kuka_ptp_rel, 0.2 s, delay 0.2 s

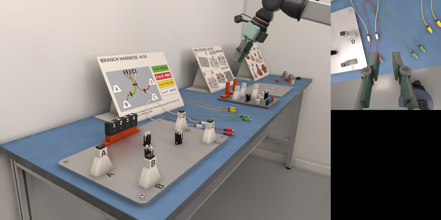R joints -7 105 60 116 0 -78 -161, 762 85 278, 45 5 -89, -18 -97 -14, 23. Torso joints 679. Base. Camera 391 1113 383, 54 -79 -29, -82 -57 2

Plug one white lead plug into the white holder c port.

PTP_REL {A1 -0.99, A2 -3.37, A3 28.4, A4 27.7, A5 1.10, A6 -6.40, A7 -1.21}
